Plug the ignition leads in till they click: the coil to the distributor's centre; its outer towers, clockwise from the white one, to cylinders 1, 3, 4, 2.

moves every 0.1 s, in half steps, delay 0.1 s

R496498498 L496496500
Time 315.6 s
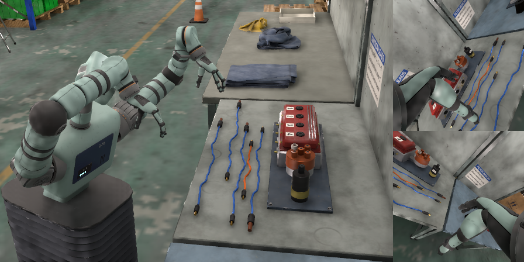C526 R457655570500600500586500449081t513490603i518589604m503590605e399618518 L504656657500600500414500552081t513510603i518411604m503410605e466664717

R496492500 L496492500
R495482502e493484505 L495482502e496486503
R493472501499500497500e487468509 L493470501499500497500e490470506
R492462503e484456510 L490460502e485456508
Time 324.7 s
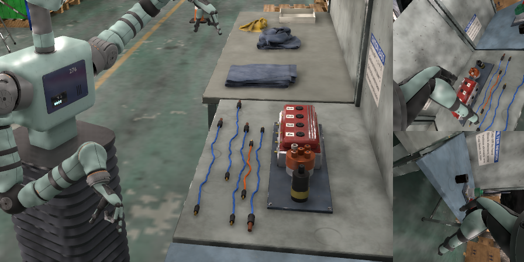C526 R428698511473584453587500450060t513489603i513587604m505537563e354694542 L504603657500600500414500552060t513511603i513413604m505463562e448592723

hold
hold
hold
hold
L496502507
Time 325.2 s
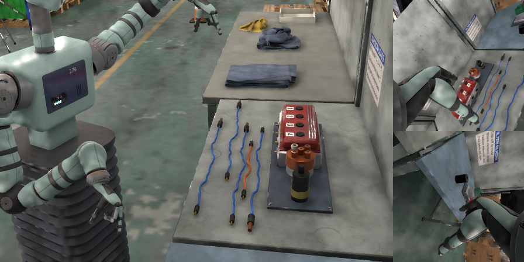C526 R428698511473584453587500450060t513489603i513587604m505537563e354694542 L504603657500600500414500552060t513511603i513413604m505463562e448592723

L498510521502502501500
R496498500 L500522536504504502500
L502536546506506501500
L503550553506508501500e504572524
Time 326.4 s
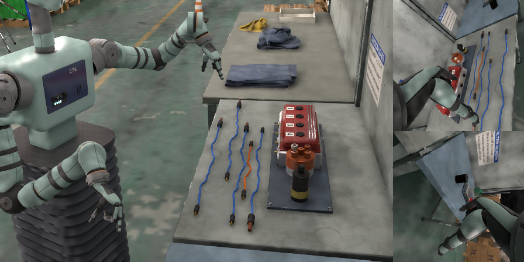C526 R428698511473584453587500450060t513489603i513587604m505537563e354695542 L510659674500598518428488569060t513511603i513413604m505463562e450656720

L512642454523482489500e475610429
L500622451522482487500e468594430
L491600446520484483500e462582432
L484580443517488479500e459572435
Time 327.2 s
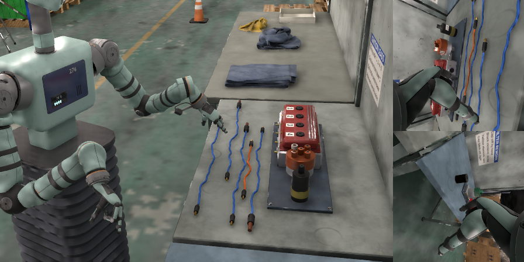C526 R428698511473584453587500450060t513489603i513587604m505537563e354694542 L508697652517589543415491552060t513511603i513413604m505463562e437687694

L477504457506496483500e472524457
L479500465504498487500e477516466
L486498475503498490500e483510476
L491496487501500494500e491506487
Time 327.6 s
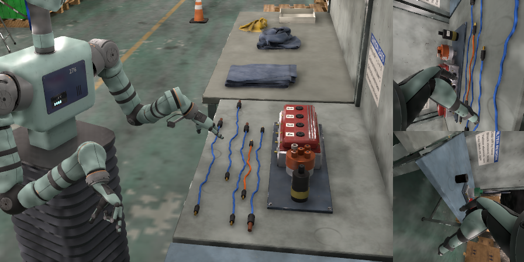C526 R428698511473584453587500450060t513489603i513587604m505537563e354694542 L503698643525584547413499549060t513511603i513413604m505463562e431693684

L496496496e496502494
Le501500498
hold
hold
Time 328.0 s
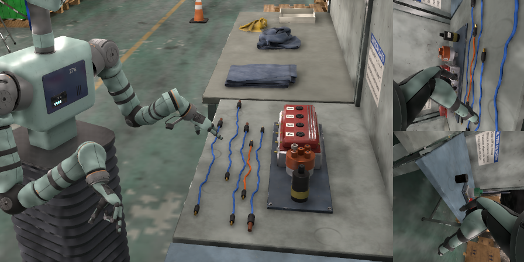C526 R428698511473584453587500450060t513489603i513587604m505537563e354694542 L503698642527584547413500550060t513511603i513413604m505463562e429694682

hold
hold
L497494501
hold
L497496501
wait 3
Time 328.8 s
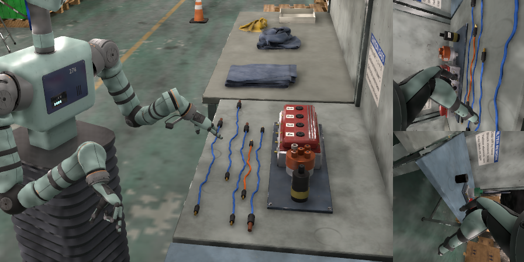C526 R428698511473584453587500450060t513489603i513587604m505537563e354694542 L503697642527584547413500550060t513511603i513413604m505463562e429694682

B505504505
B513512515
B522521526
B531529536
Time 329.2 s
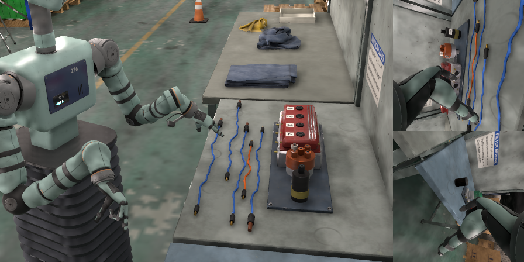C526 R434698513476585453588499453060t513489603i513587604m505537563e359694542 L505696646526584548412501547060t513511603i513413604m505463562e431694684

B537535544
B542540549
B544542552
B544542552
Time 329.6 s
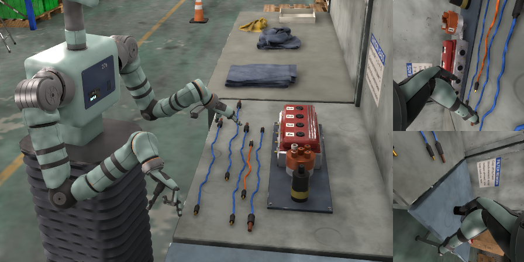C526 R473698530482584450594500466060t513489603i513587604m505537563e390694547 L525698671519584551406500534060t513511603i513413604m505463562e444694697

B541540550
B537536545
B531530537
B523522527
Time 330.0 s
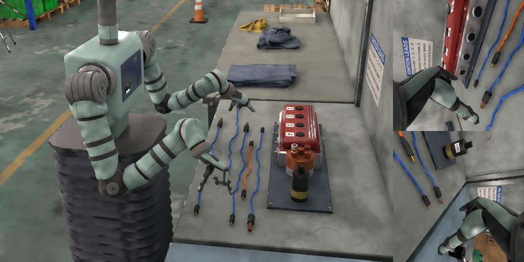C526 R509698552489584447598500480060t513489603i513587604m505537563e425694557 L540698700511584553402500520060t513511603i513413604m505463562e455694714

B514513517
hold
hold
hold
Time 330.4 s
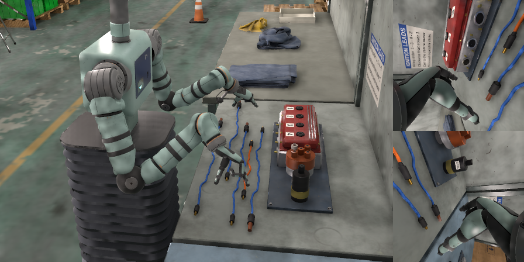C526 R518698560491584447599500484060t513489603i513587604m505537563e438695563 L543698709509584554401500516060t513511603i513413604m505463562e459694720

hold
hold
hold
hold
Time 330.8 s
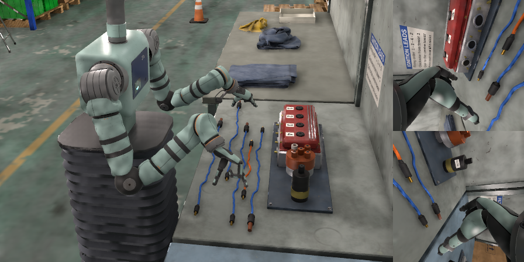C526 R518698559491584447599500484060t513489603i513587604m505537563e438694562 L542698708509584554401500516060t513511603i513413604m505463562e459694720

hold
hold
hold
hold
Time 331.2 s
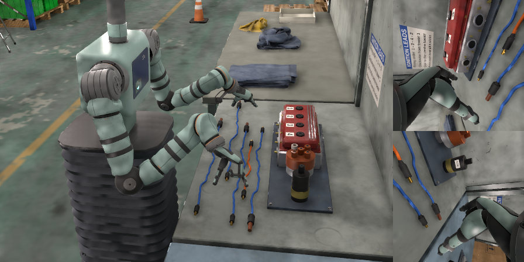C526 R517698559491584447599500484060t513489603i513587604m505537563e438694563 L542697708509584554401500516060t513511603i513413604m505463562e459694720

hold
hold
hold
hold
R497506501t500505501i500494501 L498506499t500495501i500506501
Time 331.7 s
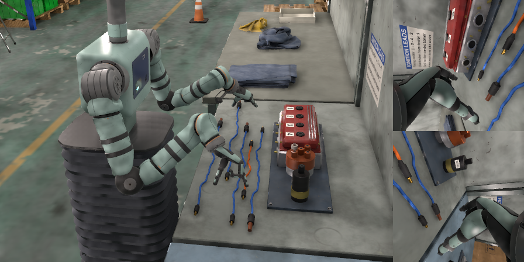C526 R518698559491584447599500484060t513489603i513587604m505537563e438694562 L542697708509584554401500516060t513511603i513413604m505463562e459694720

R497516501t500511501i500489501 L498516499t500489501i500511501
R498520499t500512501i500488500 L497520501t500488501i500512501
R500520500t500513500 L498520499t500487500i500508499
R499520502t500512500i500493499 L500520500t500488500i500507499
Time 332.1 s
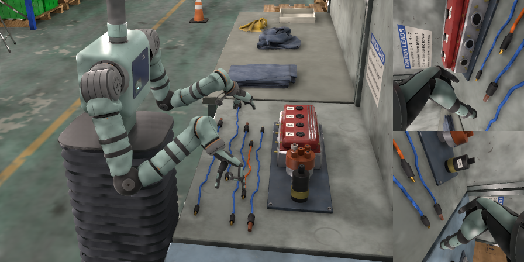C526 R518702559491584447599500484043t513500605i513575606m505537563e436694561 L542701708509584554401500516043t513500605i513425606m505463562e457694722

R497520501t500512500i500489500 L500520500t500488500i500509500
R498520499t500512500i500487500 L498520499t500498500i500504500
R500520500t500510500i500490500 L498520499t500495500i500504500m500500499
R499520502t500503500i500497500m500500499 L498520499t499500500m500501500
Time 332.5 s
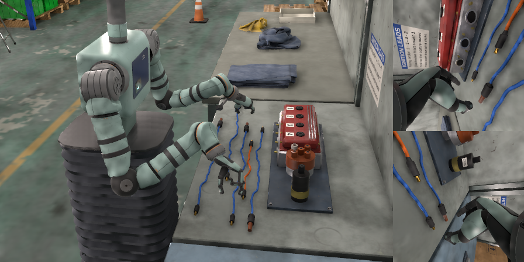C526 R518706559491584447599500484026t513512605i513565605m505537563e435694560 L543706708509584554401500516029t513489605i513432606m505463562e456693723

R497520501t500498500i500499500 L500520500t500497500i500505500
R498520499t500502500i500498500 L500520500t500496500m500500501
R500520500t500504499i500495499 L498520499
R499520502500502500500t501510498i501490498m500500498e498498490 L498518499t500495499i500505499m500499500
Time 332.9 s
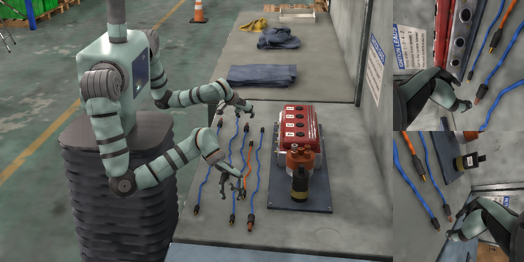C526 R518711559491584447599500484021t513515605i513561605m505537562e433694559 L543711708509584554401500516025t513487605i513436606m505464562e455693724

R497520501t500501500i500499500m500500501 L498518499t500499500i500501500
R497518501t500505500i500496500m501500500 L500520500t500496499i500505499
R499520502t499497501i499505501m500500501 L499520502t500500501i500499500
R500520500m500500501 L498520499e499496511
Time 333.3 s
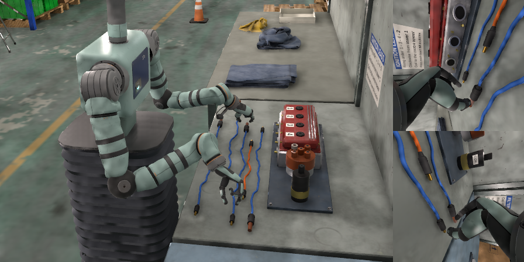C526 R518716560491584447598500483013t513521604i513556605m505537562e433694557 L543716708509584554401500516020t513484604i513439605m505463562e454693725

R498518499 L500518500t500501500
R496520494t500499500 L501520507
R497522487 L500522513
R496520487 L500518513
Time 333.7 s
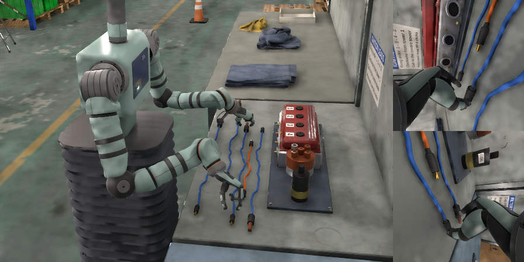C526 R518722559491584447598500483016t513519604i513559605m505537563e432694556 L543721708509584554401500516020t513483604i513438605m505463562e454692727

R495516488 L500516513
R496514489 L499514511
R498510490 L498510508
R498504495 L500504504
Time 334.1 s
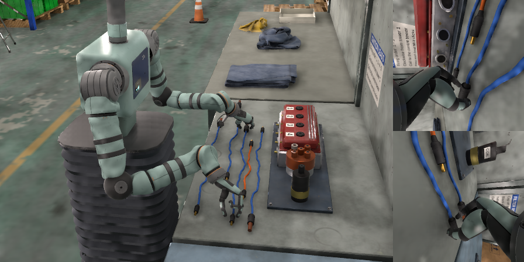C526 R517726557491584447598500483016t513520604i513559605m505537563e431693554 L544726711509584554401500516020t513483604i513438605m505463562e453692729

hold
hold
Rt500503500i500498500 Lt500497500i500502500
Rt500505500i500495500 Lt500495500i500504500
hold
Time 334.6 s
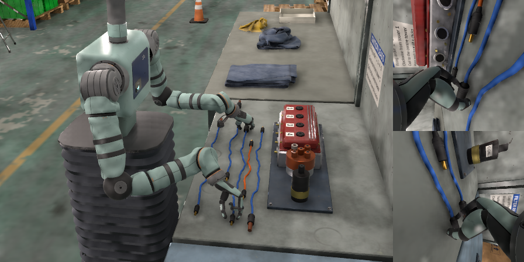C526 R517727556491584447598500483015t513520604i513559605m505537563e430693554 L544726712509584554401500516020t513483604i513438605m505463562e453692729

Rt500504500i500495500 Lt500496500i500504500
Rt500504500i500495500 Lt500497500i500504500
Ri501495500 Lt500497500i500504500
Rt500504500i501495500 Lt500497500i500504500
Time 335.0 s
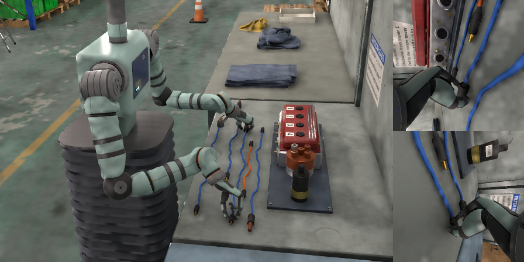C526 R517727556491584447598500483007t513525604i513554605m505537563e430693554 L544726712509584554401500516013t513478604i513443605m505463562e453692729

Rt500502500i500499500 Lt500497500i500504500
Rt500505498i500494498m500500499 Lt500497500i500499500
Rt501510497i502488496m500500497 Lt500497499i500505499
Rt501514495i502484494 Lt500491498i501511497m500500497
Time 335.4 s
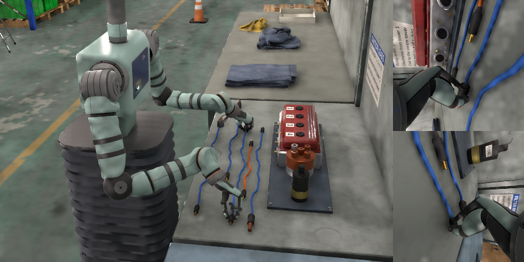C526 R517727556491584447598500483005t513527605i513552606m505537563e430693554 L544726712509584554401500516010t513476604i513444606m505463562e453692729

Rm500500497 Lt501487496i502516495
Rt501515495m500500497 Li502514495
Lt501486495i502514495m500500497
Ri503486495m500500497 Li502513496
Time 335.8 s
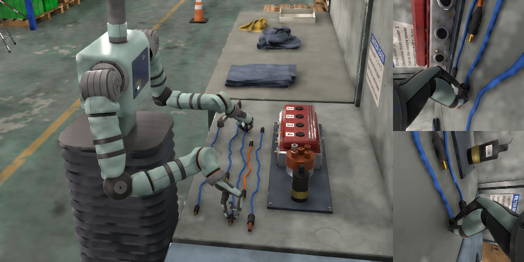C526 R517727556491584447598500483003t513528604i513550605m505537559e430693554 L544727712509584554401500516007t513474604i513448605m505463560e453692729

Lm500500497
hold
Rm500500498 Lt501488497m500500498
hold
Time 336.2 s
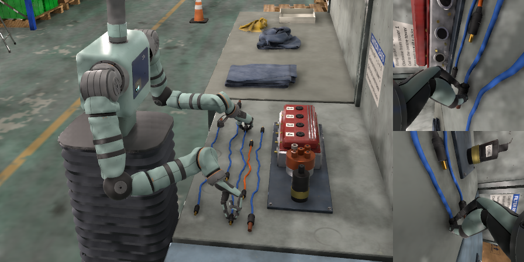C526 R517727556491584447598500483003t513528604i514551605m505537556e430693554 L544726712509584554401500516005t513473603i513448605m505463557e453692729

Lm500500498
R499498502t502514495m500500498
Lm500500498
hold
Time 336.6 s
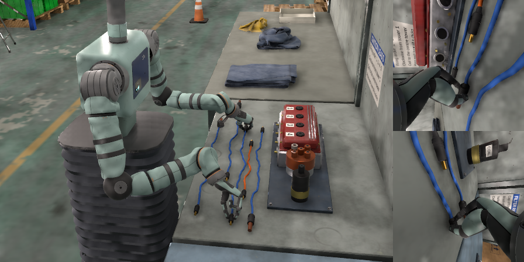C526 R517727556491584447598500483003t513528604i515551605m505537554e431693554 L544726712509584554401500516005t513473604i513448605m505463555e453692729

hold
R498490499510500498500 L497474501491500500500
R498480499520500496500 L499450502480500504500
R499478497528500494500 L501428503472500506500
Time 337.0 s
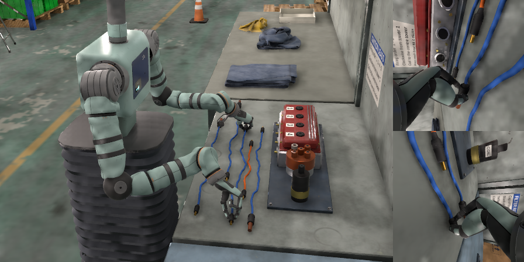C526 R518726556491586450598500483003t513528604i515551605m505537553e430693553 L544725712509585551401500516005t513473604i513448605m505463553e453691730

R503478495535500493500t503514495m500501499e489492477 L504410502466500505500e519492507
R507474495537500494500e496490476 L507402499464500504500e531492504
R511466496537500494500 L513402497463500506500e544492497
R517450497537500494500 L518406496463500506500
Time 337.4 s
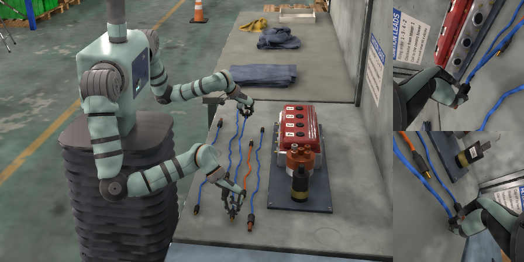C526 R519721556495597475598500483003t514528604i515551605m505538552e428691549 L545705711505596526401500516005t513473604i513448605m505463553e460690730

R522434496537500494500 L521410495463500506500
R523418494538500492500 L525420495463500506500
R521408493538500492500 L530436495463500506500
R511406496537500494500 L522454496463500506500
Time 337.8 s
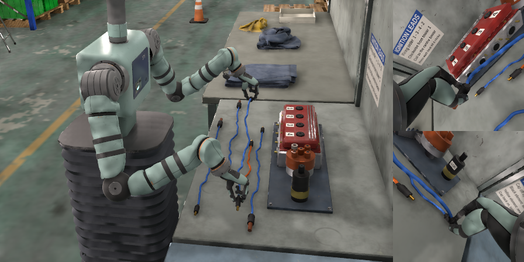C526 R524709556500600500598500483003t514528604i515551605m505538552e432690547 L550688710501600502401500516005t513473604i513448605m505463553e469687730

R502408501537500494500 L513466496463500506500
R498418504537500494500 L504478493463500506500
R498428508537500494500 L498486490463500506500e502502492
R500446513537500494500 L495494484463500506500e496510485
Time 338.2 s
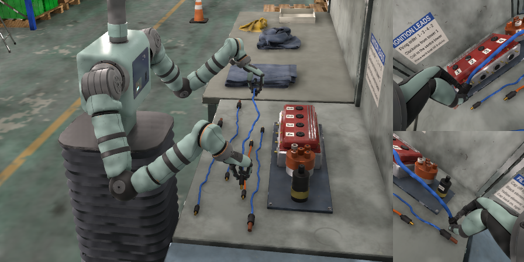C526 R525689557505596527598500483003t514528604i515551605m505538552e438686542 L553681707495596474401500516005t513473604i513448605m505463553e475684731

R502466519537500494500 L495498475463500506500e494512481
R504482524537500494500 L493500470463500506500e492514480
R506494532535500493500 L492498462464498504500e490516475
R521496548526510493500 L496494445474494503500e495518462
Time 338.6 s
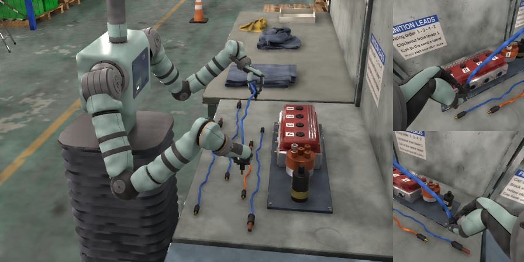C526 R526681562509584553598501483003t514528604i515551605m505538552e439686543 L552680701491585448401500517005t513473604i513448605m505463553e474686727

R539492564514520494500t503514495 L503486423484488501500e502518447
R553490569512526495500 L505482411487484500500e503518436
R561490566513530493500 L509482406487480500500e499518430
R565490553511532492500e535504547 L515484407485476499500e499512453
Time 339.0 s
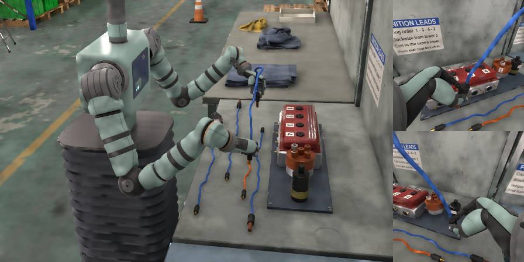C526 R535680575520575563596499471003t514528604i515551605m505538552e444690555 L553678685495576435400501508005t513473604i513448605m505463553e474690716

R569492541511534492500e535494515 L523486409483476498500e502504479
R572494530513534493500e538488510 L533490411484476496500e512498486
R579496521513532493500e544482506 L544492417483476498500e521492479
R585498522511532492500e551476505 L552496423485478499500e532486485
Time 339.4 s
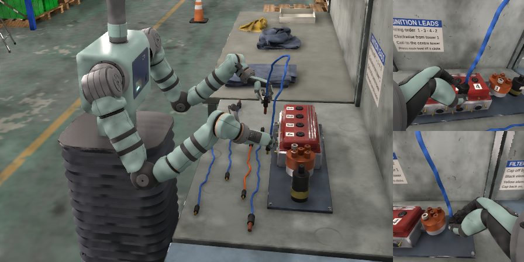C526 R551678585539568562585499448003t515528604i515551605m505538552e452690562 L559676665508567427400501490005t513473604i513448605m505463553e475691709

R589500524511532492500e558472509 L561500428487482498500e539482479
R585506531508524493500e561464504 L565506437490486497500e544478479
R578510537504516496500e559460507 L563510446495490497500e547472483
R563512536e552464513 L556514459e543474481
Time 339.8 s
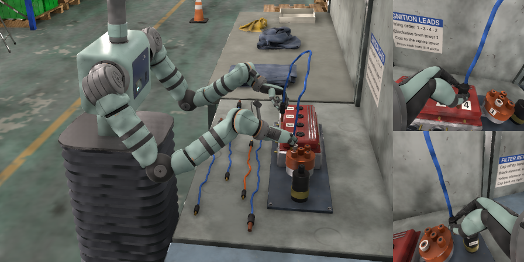C526 R571679591554561558573500431003t516528604i515551605m505538552e464683563 L573676649519560422403500477005t513473604i513448605m505463553e483687705

R546514537e543468508 L549514473
R531512527e531474504 L538512483500500500500
R520506519e524478501 L526508488
R508502511e514486498 L512504495
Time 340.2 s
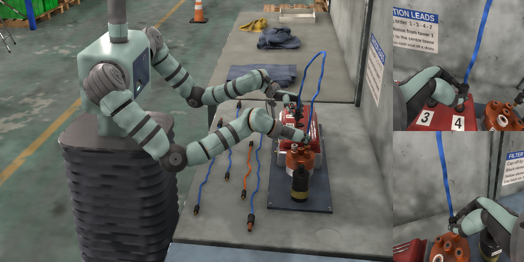C526 R583683599557560556570500429003t516528604i515551605m505538552e474675565 L585680641520559422403500475005t513473604i513448605m505463553e492682700

Rt500511496i500487495
Rt499506498i499492497
Rt499505499i500493498m500500501
Ri501494498
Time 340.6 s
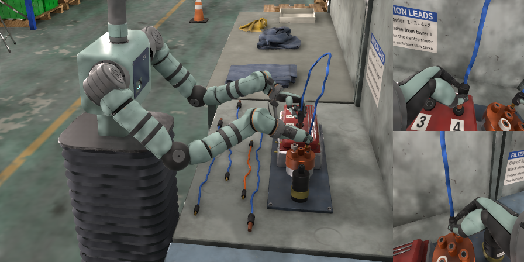C526 R584683600557560556570500429004t516528604i513551605m505538552e475675565 L586680641520559422403500475007t513474604i513447605m505463553e492681700

hold
Rm500500501
hold
hold
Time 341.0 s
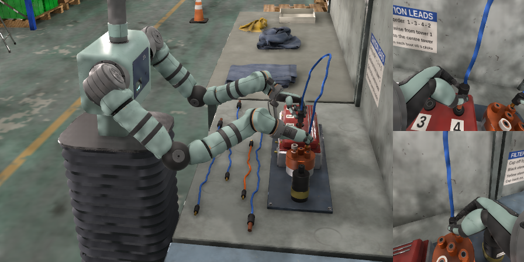C526 R584683600557560556570500429004t515527605i513551605m505538553e475675565 L586680641520559422403500475007t513475605i513447605m505463553e492681700

hold
hold
hold
hold
